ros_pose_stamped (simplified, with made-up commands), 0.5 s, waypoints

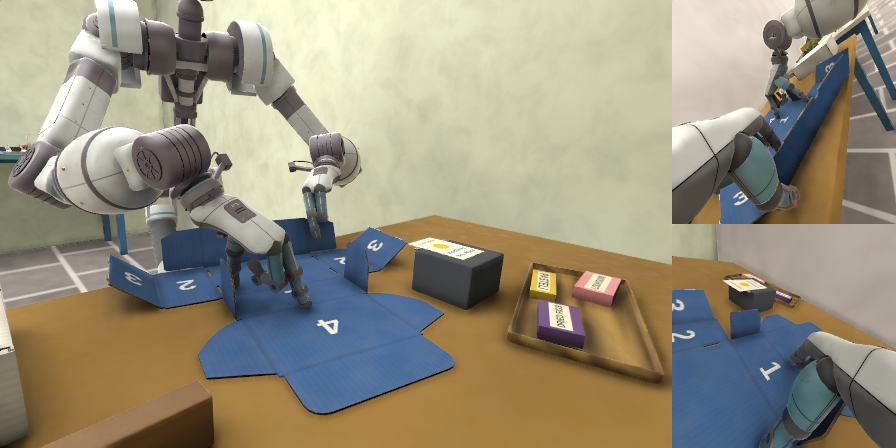R 837 -56 18, -13 20 -97, 86 52 -1, 86, tips 22 -13 151, 21 132 152, 8 54 93. L 647 149 45, 31 -6 -95, -75 60 -28, 39, tips 21 -17 153, 22 -99 155, 8 -55 93. Base. Camera 1387 -275 276, -82 52 -24, 53 85 4
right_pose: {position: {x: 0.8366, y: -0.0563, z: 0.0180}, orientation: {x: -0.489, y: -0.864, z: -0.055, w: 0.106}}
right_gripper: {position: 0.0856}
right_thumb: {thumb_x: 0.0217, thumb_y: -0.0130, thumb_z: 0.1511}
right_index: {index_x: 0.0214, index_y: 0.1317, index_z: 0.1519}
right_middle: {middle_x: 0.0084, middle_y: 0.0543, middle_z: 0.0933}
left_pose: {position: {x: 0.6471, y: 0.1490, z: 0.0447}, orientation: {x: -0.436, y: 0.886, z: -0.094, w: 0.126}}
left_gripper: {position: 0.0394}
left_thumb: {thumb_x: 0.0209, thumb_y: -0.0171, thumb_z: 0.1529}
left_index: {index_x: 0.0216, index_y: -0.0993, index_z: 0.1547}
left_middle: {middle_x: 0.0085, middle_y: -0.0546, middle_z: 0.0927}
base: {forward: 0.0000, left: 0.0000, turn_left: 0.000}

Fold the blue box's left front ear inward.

right_pose: {position: {x: 0.8365, y: -0.0560, z: 0.0097}, orientation: {x: -0.488, y: -0.865, z: -0.066, w: 0.101}}
right_gripper: {position: 0.0707}
right_thumb: {thumb_x: 0.0190, thumb_y: -0.0079, thumb_z: 0.1521}
right_index: {index_x: 0.0210, index_y: 0.1353, index_z: 0.1497}
right_middle: {middle_x: 0.0084, middle_y: 0.0543, middle_z: 0.0934}
left_pose: {position: {x: 0.6900, y: 0.1431, z: 0.0414}, orientation: {x: -0.333, y: 0.933, z: -0.073, w: 0.111}}
left_gripper: {position: 0.0391}
left_thumb: {thumb_x: 0.0207, thumb_y: -0.0170, thumb_z: 0.1534}
left_index: {index_x: 0.0215, index_y: -0.0992, index_z: 0.1543}
left_middle: {middle_x: 0.0085, middle_y: -0.0541, middle_z: 0.0928}
base: {forward: 0.0001, left: -0.0001, turn_left: 0.000}
